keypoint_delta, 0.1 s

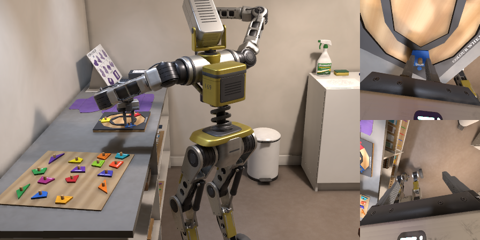R 129 439 2254, 0 100 0, 83 0 56, 110. L -290 758 2017, 0 100 1, 96 0 29, 28. Base. Camera 794, -1 35 94, 100 3 0

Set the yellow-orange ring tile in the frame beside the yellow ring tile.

L500495500500500500500500500 B500500500
